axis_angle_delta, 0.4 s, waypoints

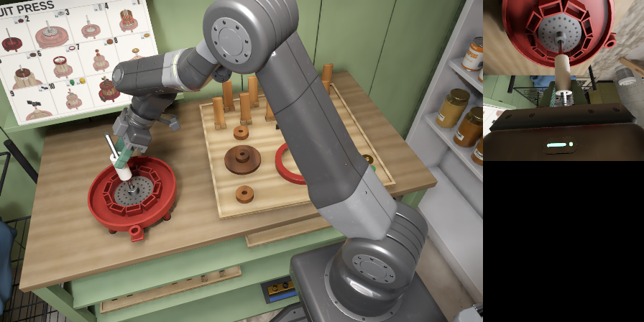R 489 474 196, -11 64 -76, -99 -16 0, 30. Base. Camera -163 300 833, 64 -14 -75, -27 -96 -5

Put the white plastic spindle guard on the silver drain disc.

position: 0.0 0.0 -5.1; rotation: -0.53 0.47 -0.71 0.3; gripper: 0.0
base: 0.0 0.0 0.0
